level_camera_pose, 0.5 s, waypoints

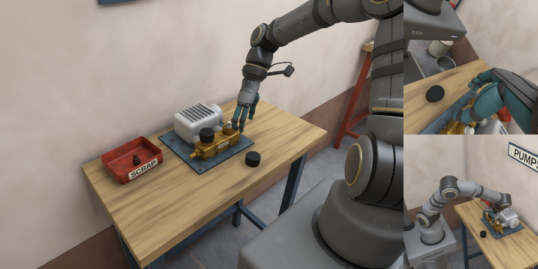R 113 385 587, 0 100 3, -56 3 -83, 56, tips 13 7 105, 17 74 106, 3 76 105. Base. Camera 1325, -1 59 81, 100 1 0
R528596397500600503444503417056t500500500i500500500m500500500 B500500500

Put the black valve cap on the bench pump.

R535608389507599511446513417054t500499500m500497500
